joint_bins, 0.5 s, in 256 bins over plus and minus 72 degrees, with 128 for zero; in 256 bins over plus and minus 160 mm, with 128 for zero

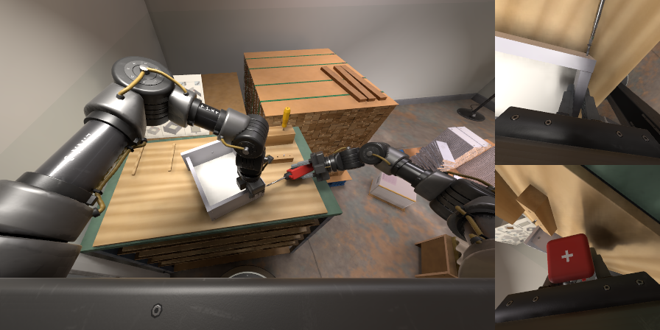R joints 51 48 -65 83 -49 30 161, 537 -207 941, 7 88 -48, -64 -33 -70, 42. L joints 96 -4 -114 101 -65 2 -47, 426 -9 957, 0 0 -100, -88 -47 0, 15. Torso joints 825. Base. Head 0 52. Camera 125 0 1514, 62 0 -79, 0 -100 0

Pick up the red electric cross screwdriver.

128 128 128 129 128 128 128 74 128 128 128 128 128 128 128 0 128 128 128 128 128 128
